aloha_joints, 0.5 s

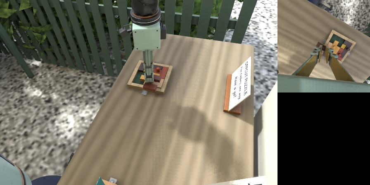R joints 39 39 113 -2 28 33, 570 -446 103, -1 -1 -100, 94 33 -1, 15. Torso joints 147. Camera 31 -636 675, 59 27 -76, 33 -94 -7
[0.684, 0.673, 1.980, -0.031, 0.489, 0.580, 0.08, 0.147]

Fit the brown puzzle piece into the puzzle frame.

[0.563, 0.694, 1.979, 0.001, 0.466, 0.620, 0.00, 0.147]
